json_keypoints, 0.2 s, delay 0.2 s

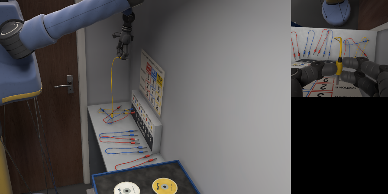R 689 -40 507, -14 3 -99, 19 98 0, 6, tips 0 -16 158, 15 14 160, -15 12 160. Base. Camera -64 -1661 1144, 45 77 -45, 88 -48 6
{"arm": {"points": [705.3, -43.1, 625.4, 686.5, -52.8, 506.6, 691.5, -27.2, 506.6], "thumb": [0.0, -15.6, 158.2], "index": [15.2, 13.5, 159.6], "middle": [-15.2, 12.4, 160.0]}, "base": [0.0, 0.0, 0.000]}

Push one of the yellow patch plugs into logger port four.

{"arm": {"points": [704.4, -42.4, 625.8, 686.2, -49.2, 507.0, 690.0, -29.6, 506.9], "thumb": [0.0, -8.1, 153.9], "index": [15.2, 7.6, 156.7], "middle": [-15.2, 5.3, 156.6]}, "base": [0.0, 0.1, 0.000]}
